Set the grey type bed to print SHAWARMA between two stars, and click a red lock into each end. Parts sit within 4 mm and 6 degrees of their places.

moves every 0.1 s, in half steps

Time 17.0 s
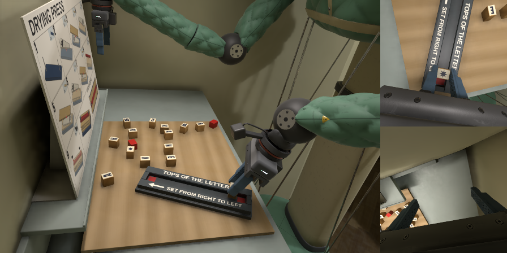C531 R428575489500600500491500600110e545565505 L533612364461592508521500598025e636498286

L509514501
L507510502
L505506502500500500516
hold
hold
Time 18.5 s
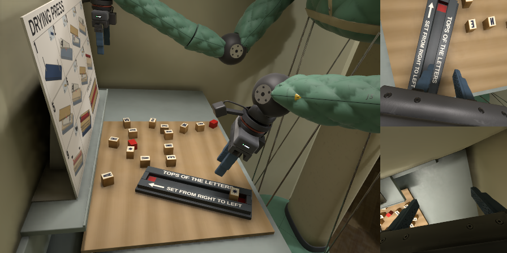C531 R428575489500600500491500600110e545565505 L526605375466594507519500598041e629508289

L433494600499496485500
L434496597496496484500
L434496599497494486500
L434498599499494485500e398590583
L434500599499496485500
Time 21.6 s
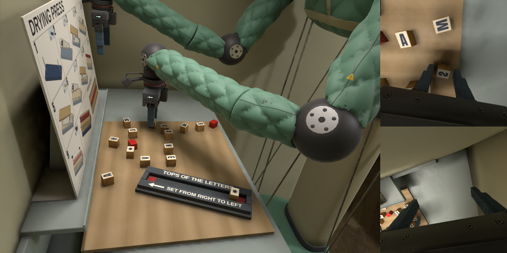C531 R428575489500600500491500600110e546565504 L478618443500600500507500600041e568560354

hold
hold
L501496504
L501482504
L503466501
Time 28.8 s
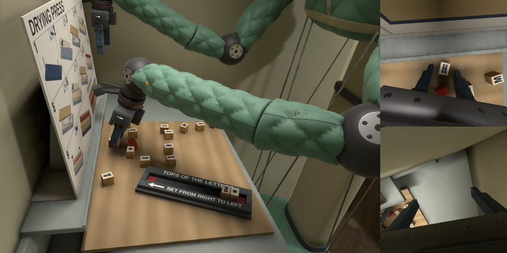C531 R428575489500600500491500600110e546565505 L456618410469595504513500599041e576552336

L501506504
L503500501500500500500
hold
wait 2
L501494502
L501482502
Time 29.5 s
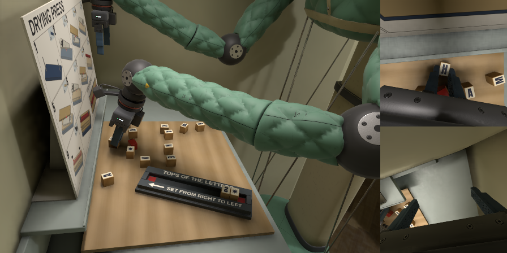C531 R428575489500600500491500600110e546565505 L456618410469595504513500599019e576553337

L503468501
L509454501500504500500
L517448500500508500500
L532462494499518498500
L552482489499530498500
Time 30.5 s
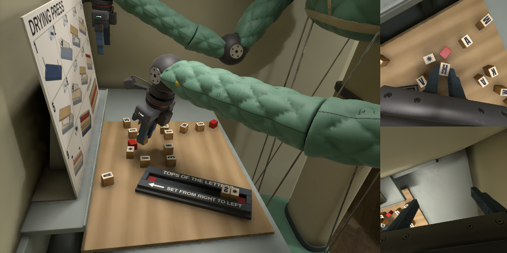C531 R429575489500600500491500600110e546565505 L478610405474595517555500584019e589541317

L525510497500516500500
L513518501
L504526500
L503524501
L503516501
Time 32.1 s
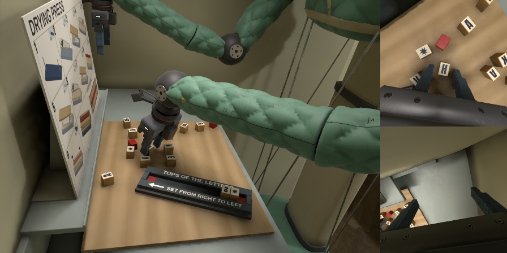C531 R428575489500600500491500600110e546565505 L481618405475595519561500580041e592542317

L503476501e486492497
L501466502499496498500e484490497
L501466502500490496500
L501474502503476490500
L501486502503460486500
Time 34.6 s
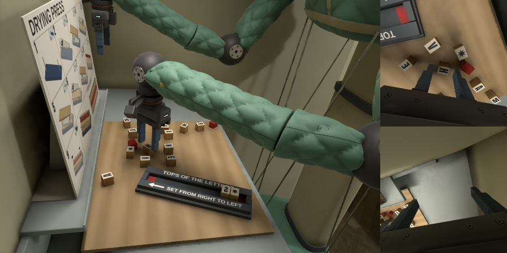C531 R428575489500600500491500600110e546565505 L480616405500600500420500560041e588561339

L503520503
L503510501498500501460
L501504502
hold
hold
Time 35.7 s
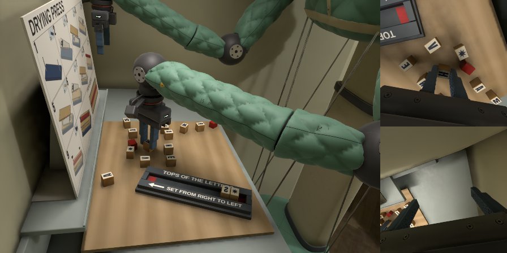C531 R428575489500600500491500600110e546565505 L480614405500600499420500560025e588561339

L515436490500510500500
L533446475500524500500
L552464457500538500500
L572480441502550499500
L586490427502560499500
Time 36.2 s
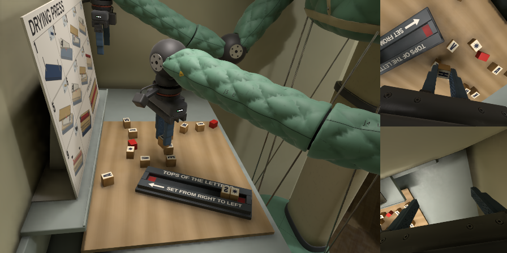C531 R428575489500600500491500600110e546565504 L493604393499600500444500583025e596551324

L591496423500566500500
L592500425499568498500
L588504427499566498500
L582506429500562500500
L573508439500554500500
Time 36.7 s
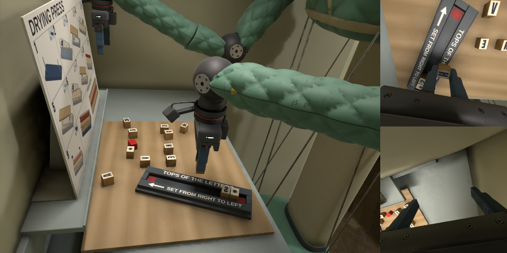C531 R428575489500600500491500600110e546565505 L516605373499600500502500600025e615528301

L557508453500542500500
L539508468500528500500
L525506480499518498500
L512502493
hold
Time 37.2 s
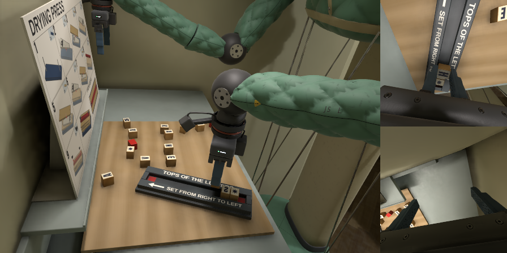C531 R428575489500600500491500600110e546565505 L524607366500600500522500598025e622517294

hold
hold
L504508500499500503500
L504518500499502503500
L505522502
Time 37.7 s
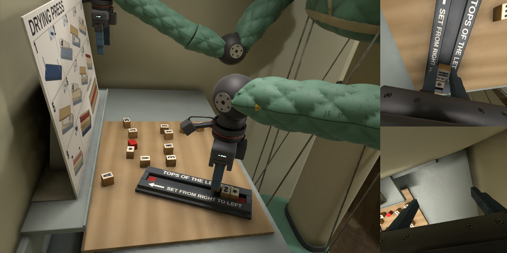C531 R428575489500600500491500600110e546565505 L524610366499600500522500597025e622518294

L505522502
L505520502
L506516500
L506510500
L505506502500500500516
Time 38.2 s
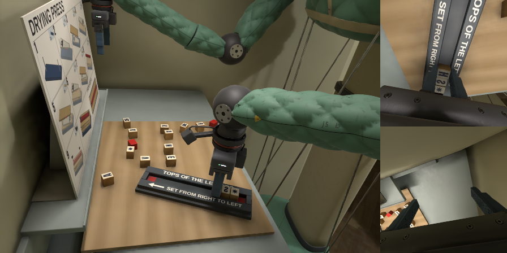C531 R428575489500600500491500600110e546565505 L525615366499600500522500597025e623520295

L503500503
hold
hold
L503494501
L503484501
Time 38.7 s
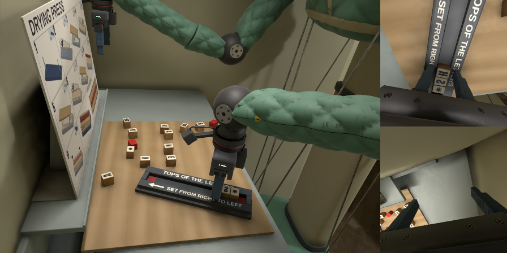C531 R428575489500600500491500600110e546565505 L526615366499600500522500597041e623520296

L501474502e490490495
L496462506500502500500
L490458514500506500500
L473468531500514500500
L454480549500524500500
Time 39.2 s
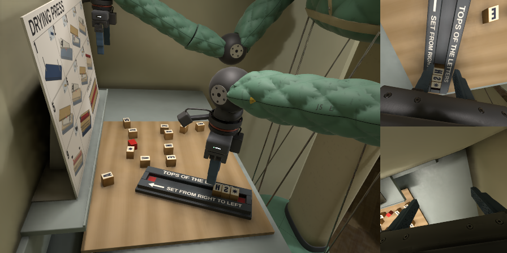C531 R429575489500600500491500600110e546565505 L521607370499600500530500595041e619519295

L437488566500532500500
L424490577500538500500
L420492583500540500500
L419494581498540501500
L420498583498542501500
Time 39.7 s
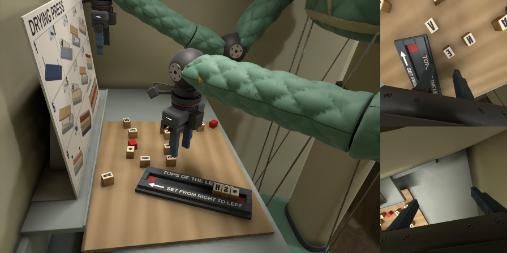C531 R428575489500600500491500600110e546565505 L499606391500600500562500578041e598534309

L418500584500542500500
L418502584500540500500
L418502584500540500500
L421504581501540502500
L423506580501540502500
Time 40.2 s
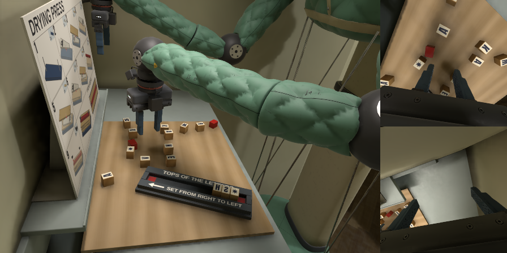C531 R428575489500600500491500600110e546565505 L477608413500600500587500549041e573542327

L436508569501534502500
L448506556500526500500
L466504536498518501500
L482502521499510503500
L493500509501504502500
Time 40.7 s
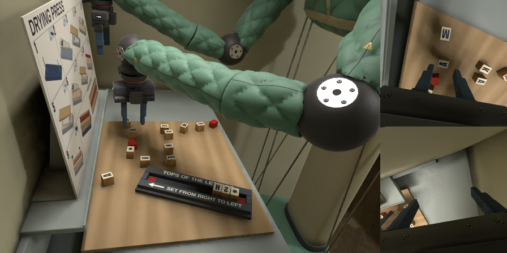C531 R428575489500600500491500600110e546565504 L466610424500600500595500532041e560543339

L500498504
hold
hold
L501510504
L501524504
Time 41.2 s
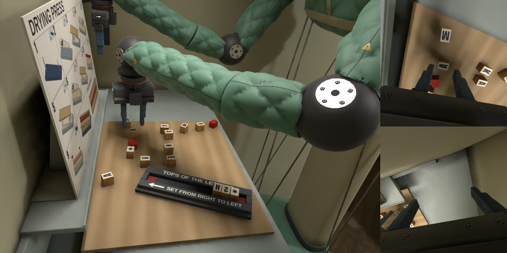C531 R428575489500600500491500600110e546565505 L466612424500600500595500532041e560544340

L503530501
L503528501
L503522501
L503512501500500500460
L503504501
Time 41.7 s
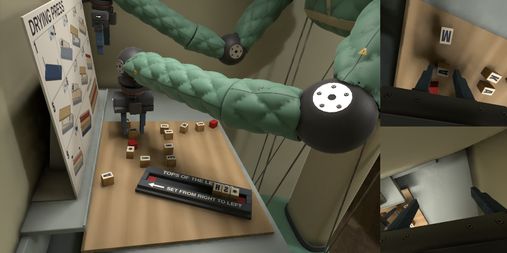C531 R428575489500600500491500600110e546565504 L466618424500600500595500532041e561546341

hold
hold
L501494502
L501482502
L503466501
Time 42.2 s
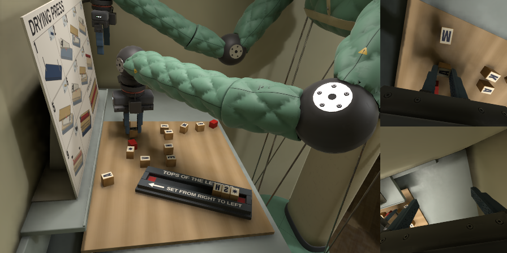C531 R428575489500600500491500600110e546565504 L466616424500600500595500532025e560546341

L506448498500504500500e487480488
L512440491500510500500
L524448478500526500500
L540466464500542500500
L551478449500556500500
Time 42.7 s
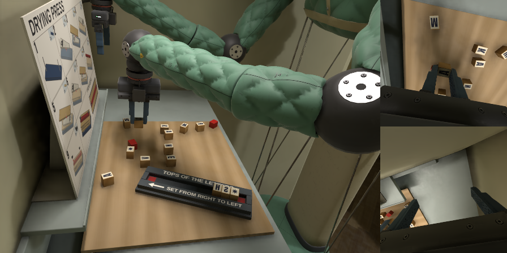C531 R428575489500600500491500600110e546565504 L472605418500600500600500508025e562539332

L562486437500568500500
L565492433500572500500
L565492433500574500500
L566494435499574498500
L567496433499574498500
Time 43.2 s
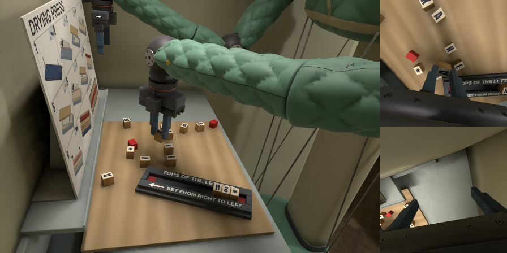C531 R428575489500600500491500600110e546565505 L489604399500600500582500443025e575525312

L567500433500574500500
L567502433500574500500
L567502433500576500500
L566502435500574500500
L565504433500574500500
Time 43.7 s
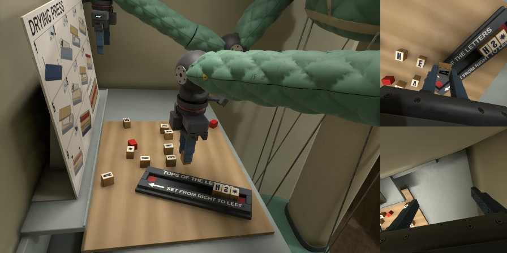C531 R428575489500600500491500600110e546565505 L507605380500600501525501403025e591510297

L562506438500568500500
L554506446499560498500
L544506458499548498500
L528504472500532500500
L518502485500520500500
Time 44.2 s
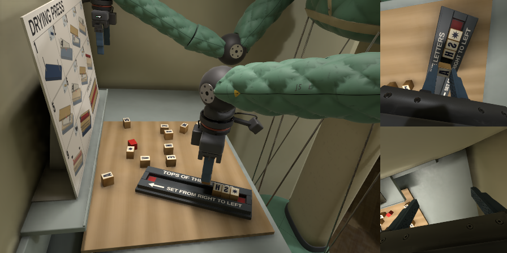C531 R428575489500600500491500600110e546565505 L519607368500600501481501402025e602500290

hold
L503498501498502501500
hold
hold
L503508501
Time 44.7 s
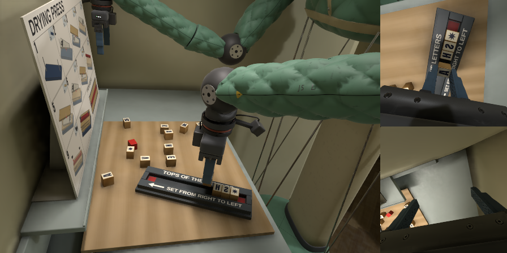C531 R428575489500600500491500600110e546565505 L519607367500600500478500402025e603499289

L504518500
L504524500
L504522500
L507520502
L507516502
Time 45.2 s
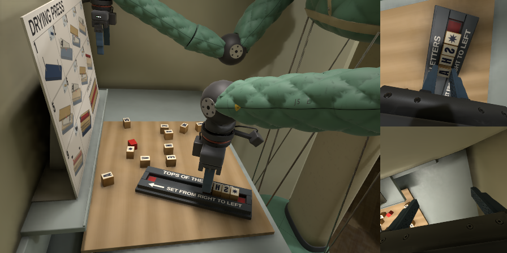C531 R428575489500600500491500600110e546565505 L520614367500600500478500402025e602502290

L507510502
L505504502500502500516
L503500501
hold
hold
L503494501
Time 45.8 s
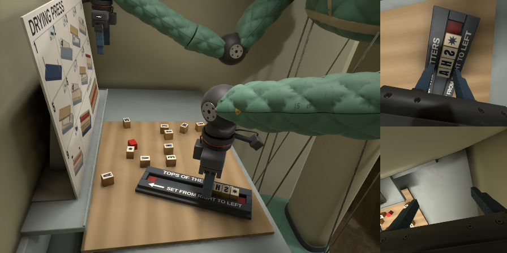C531 R428575489500600500491500600110e546565505 L520616367501600500478500403041e602502290

L503484501
L501472504
L502462510
L499458520e485492501
L493466543500502500500e471506509
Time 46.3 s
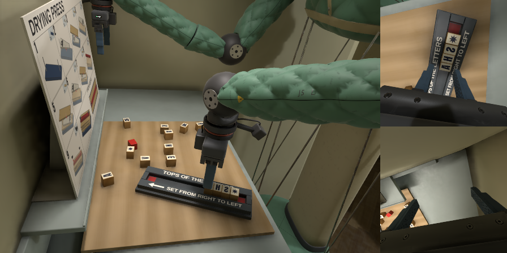C531 R428575489500600500491500600110e546565505 L520609369500600500478500403041e602500289

L488478571500506500500
L482488596500508500500
L479492615500508500500
L478496619500508500500
L479498621500510500500
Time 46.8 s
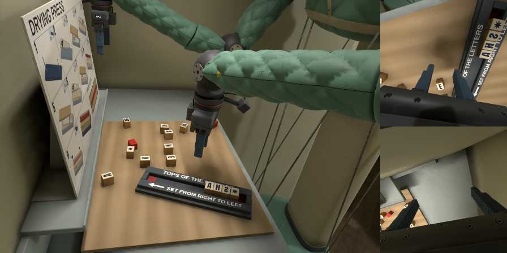C531 R428575489500600500491500600110e546565505 L515606394500600500471500404041e587512299

L479500621500510500500
L480504623500510500500
L479506617500508500500
L481508616501508502500
L483508598501508502500
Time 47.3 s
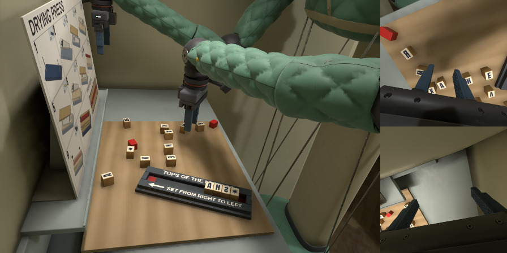C531 R428575489500600500491500600110e546565505 L509608426500600500463500407041e567527318

L487508580500506500500
L492506554500504500500
L497506531
L499502515
hold
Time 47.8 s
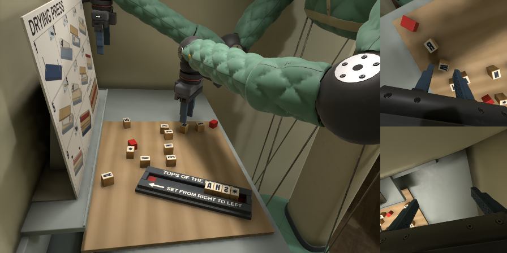C531 R428575489500600500491500600110e546565504 L506610439501600500460500408041e560532328

hold
hold
L503512501
L503524501498502501500
L503530501
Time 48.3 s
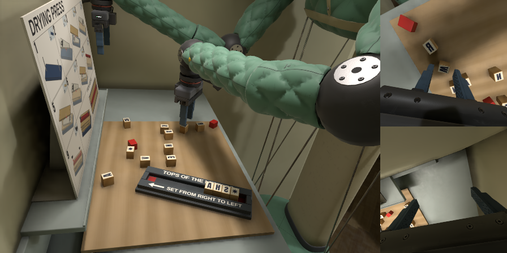C531 R428575489500600500491500600110e546565505 L506613439500600500459500409041e560533328

L501528502
L501520502
L501512502500500500460
hold
hold
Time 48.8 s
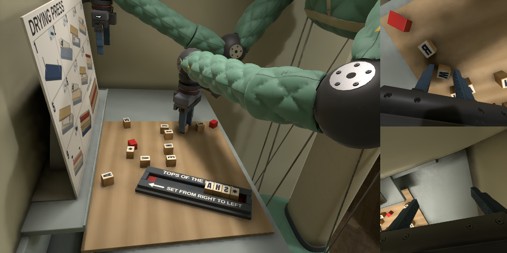C531 R428575489500600500491500600110e546565504 L506618439501600500459500409040e561535330

hold
hold
hold
L503496501
L503484501
L501468502
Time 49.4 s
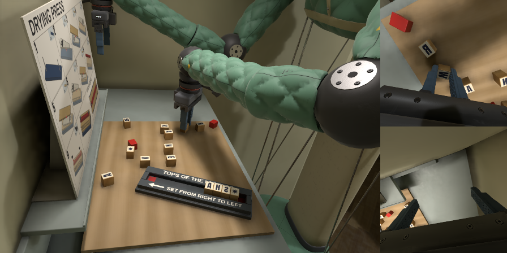C531 R428575489500600500491500600110e546565504 L506617439500600500459500409025e561535329

L502452499500494500500
L502444493500486500500
L506452481500472500500
L507468467500454500500
L509482454500436500500
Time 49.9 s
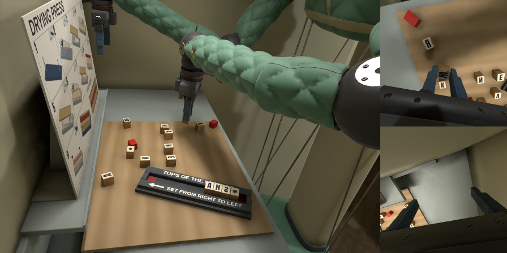C531 R428575489500600500491500600110e546565504 L507605433500600500486500401025e564532324

L509488443500424500500
L509492443500420500500
L508492442498418501500
L508492442498416501500
L508494442500416500500
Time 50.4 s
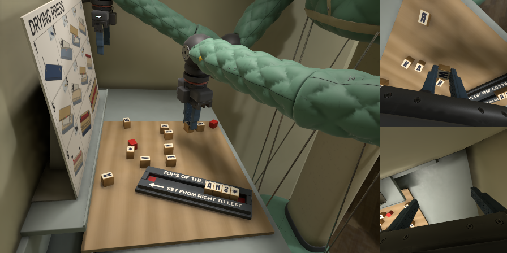C531 R428575489500600500491500600110e546565505 L508604417500600500559500420025e579532315

L510496441500418500500
L510496441500416500500
L508498442500418500500
L507498440497416499500
L508500442497418499500
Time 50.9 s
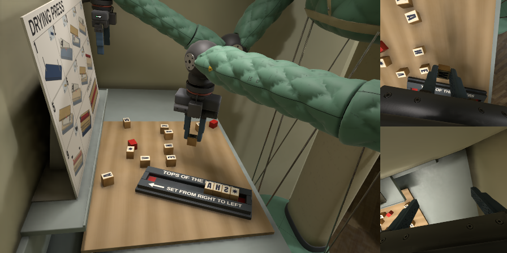C531 R428575489500600500491500600110e546565505 L510604400500600500599500485025e593531308

L508500442500416500500
L509502439500414500500
L510502441498416501500
L511504443498418501500
L509504443500418500500
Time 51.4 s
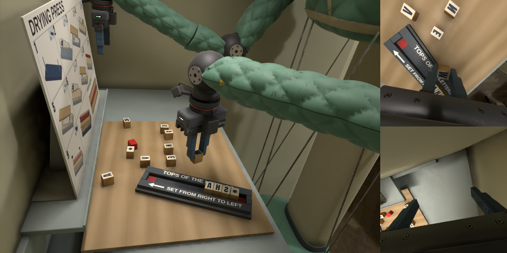C531 R428575489500600500491500600110e546565505 L513605383500600500579500561025e606529303

L508504442500418500500
L510504445498422501500
L508504452498432501500
L507504461500446500500
L505502475500464500500
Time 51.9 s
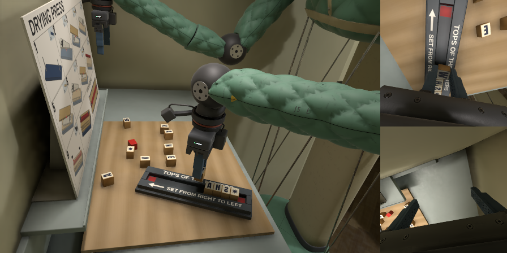C531 R428575489500600500491500600110e546565505 L514607370500600500532500595025e616527300

L503500486500478500500
L500498496498490501500
L503498501
L503498503500500500500
hold
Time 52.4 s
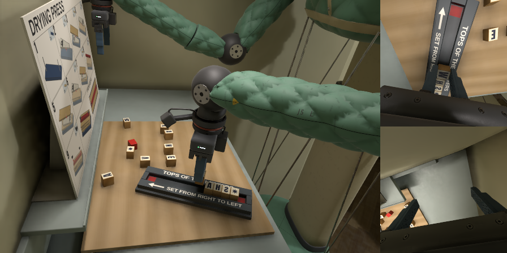C531 R428575489500600500491500600110e546565505 L514607368500600500522500597025e618527300

hold
L501508504501500502500
L501518504
L503522503
L503520501
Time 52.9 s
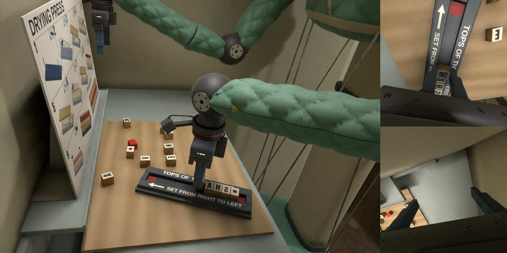C531 R428575489500600500491500600110e546565505 L514612368500600500522500597025e618529301

L504520500499500503500
L506514500
L507510502
L505506502500500500516
hold
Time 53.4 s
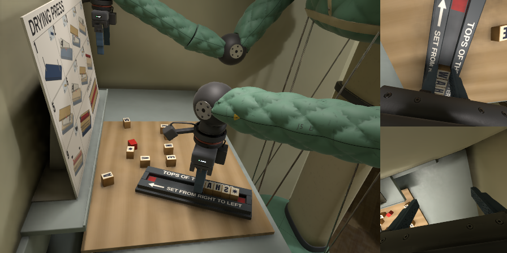C531 R428575489500600500491500600110e546565505 L515615368498600500522500597031e619530301

hold
hold
L501494502
L501484502
L501470502
L496460501500498500500
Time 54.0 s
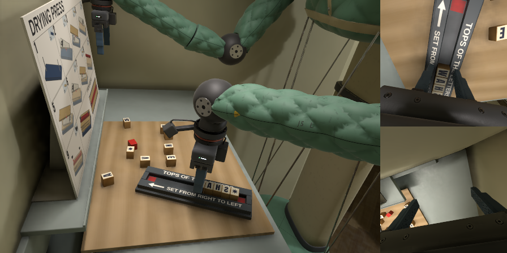C531 R428575489500600500491500600110e546565505 L515613368499600500522500597041e619529301

L486456503499494503500
L466466506496484508500
L443478508494474513500
L419486511492466518500
L402492513492460520500
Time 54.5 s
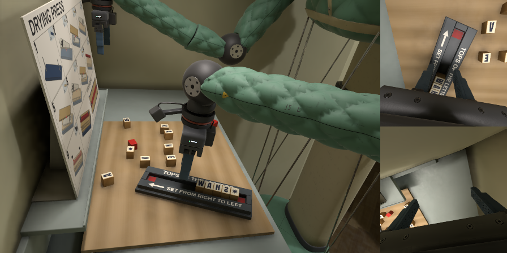C531 R428575489500600500491500600110e546565505 L503606369490599495504505600041e613534305

L396496513494456524500
L393500512495454525500e442558562
L395502511495456527500
L402504511497458527500
L417508512498466524500
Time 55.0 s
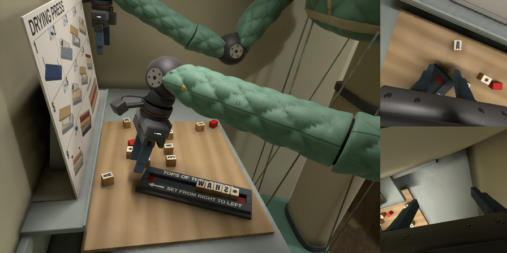C531 R428575489500600500491500600110e546565505 L474607372473595484462505592041e600549321

L435508509499474520500
L457508505499482515500
L474504503499490509500
L488502502500494504500
hold
